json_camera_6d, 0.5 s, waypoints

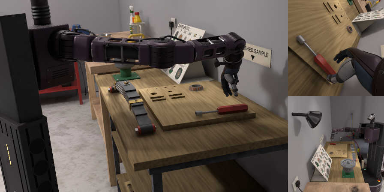R 328 -10 1308, 29 95 8, -18 -3 98, 46, tips 13 10 105, 20 69 105, 5 69 105, -8 35 55, -18 32 49. Base. Camera 514, -7 -95 -31
{"arm": {"position": [0.328, -0.010, 1.308], "rotation": [-0.940, 0.298, -0.166, -0.182, -0.027, 0.983], "gripper": 0.046, "thumb": [0.013, 0.010, 0.105], "index": [0.020, 0.069, 0.105], "middle": [0.005, 0.069, 0.105], "ring": [-0.008, 0.035, 0.055], "little": [-0.018, 0.032, 0.049]}, "base": [0.000, 0.000, 0.000]}

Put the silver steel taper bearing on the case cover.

{"arm": {"position": [0.328, -0.017, 1.306], "rotation": [-0.940, 0.297, -0.166, -0.182, -0.027, 0.983], "gripper": 0.046, "thumb": [0.013, 0.010, 0.105], "index": [0.020, 0.069, 0.105], "middle": [0.005, 0.068, 0.105], "ring": [-0.008, 0.034, 0.055], "little": [-0.018, 0.033, 0.050]}, "base": [0.000, 0.000, 0.000]}
